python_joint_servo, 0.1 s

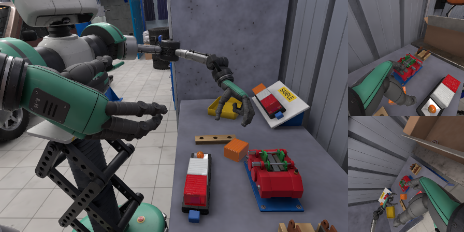R joints 23 62 21 106 105 -82 88, 459 -314 408, 15 98 -14, 78 -20 -60, 96, tips 15 -12 123, 21 106 124, 4 106 125, -13 107 122, -28 104 102. L joints 77 49 -78 92 89 -41 39, 570 72 162, -14 -59 -80, -98 21 2, 74, tips 15 -2 125, 24 -91 126, 6 -91 125, -10 -41 65, -21 -39 59. Torso joints 303. Base. Camera 634 -587 513, -33 83 -45, 94 34 -8
right.servo_j([0.403, 1.089, 0.360, 1.846, 1.838, -1.432, 1.528])
right.gripper.move(0.096)
right.move_thumb(0.015, -0.012, 0.123)
right.move_index(0.021, 0.106, 0.124)
right.move_middle(0.004, 0.106, 0.125)
right.move_ring(-0.013, 0.107, 0.122)
right.move_little(-0.028, 0.104, 0.102)
left.servo_j([1.341, 0.849, -1.362, 1.611, 1.560, -0.708, 0.674])
left.gripper.move(0.074)
left.move_thumb(0.015, -0.002, 0.125)
left.move_index(0.024, -0.091, 0.126)
left.move_middle(0.006, -0.091, 0.125)
left.move_ring(-0.010, -0.041, 0.065)
left.move_little(-0.021, -0.039, 0.059)
torso.move(0.303)
base.move(0.000, 0.000, 0.000)

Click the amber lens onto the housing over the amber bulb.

right.servo_j([0.404, 1.089, 0.359, 1.845, 1.838, -1.432, 1.527])
left.servo_j([1.279, 0.796, -1.239, 1.336, 1.890, -0.852, 0.176])
left.move_index(0.024, -0.092, 0.126)
left.move_ring(-0.010, -0.041, 0.066)
